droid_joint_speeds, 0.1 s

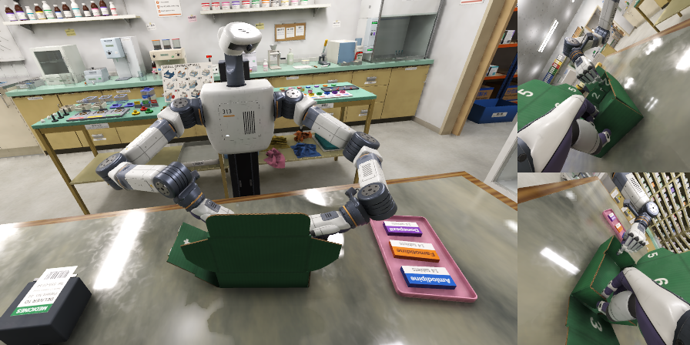R joints 68 38 -63 97 82 -66 -33, 576 -86 59, 22 -2 -98, 17 99 1, 0, tips 14 43 124, 17 54 125, 6 44 69, -10 40 61, -21 40 55. L joints 67 37 -63 66 124 -71 -90, 629 133 47, 19 -39 -90, 22 91 -35, 0, tips 15 -41 121, 16 -59 125, 7 -48 64, -10 -43 56, -22 -42 51. Torso joints 572. Base. Camera 1041 -15 569, -84 7 -53, 12 99 -5

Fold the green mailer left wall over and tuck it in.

[-0.07, 0.00, -0.01, -0.05, -0.02, 0.06, -0.07, 1.00, 0.000, 0.000, 0.000, 0.000, 0.000, 0.000, 0.000, 0.000, 0.000, 0.000, 0.000, 0.000, 0.000, 0.000, 0.000, 0.00, 0.00, 0.00, -0.01, 0.00, 0.00, 0.00, 1.00, 0.000, 0.000, 0.000, 0.000, 0.000, 0.000, 0.000, 0.000, 0.000, 0.000, 0.000, 0.000, 0.000, 0.000, 0.000, -0.001, 0.000, 0.000, 0.00]
